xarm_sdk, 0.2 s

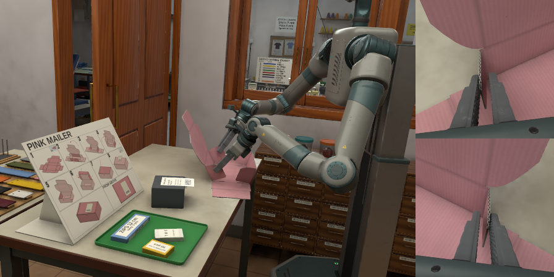R 570 -149 66, 52 37 -77, 37 -91 -19, 16. L 569 121 67, 54 -33 -78, -33 -93 17, 16. Base. Camera 566 1509 535, 4 -97 -24, -100 -5 6
right.set_servo_cartesian([570.4, -148.9, 66.4, -166.5, -37.4, 13.9])
right.set_gripper_position(104)
left.set_servo_cartesian([569.0, 120.6, 67.1, 167.9, -37.3, -12.2])
left.set_gripper_position(104)
base.move(0.0, 0.0, 0.0)

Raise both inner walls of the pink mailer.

right.set_servo_cartesian([562.0, -154.4, 78.3, -166.5, -37.4, 13.4])
right.set_gripper_position(178)
left.set_servo_cartesian([560.5, 127.2, 79.0, 167.3, -37.3, -12.3])
left.set_gripper_position(177)
base.move(0.0, 0.1, 0.0)
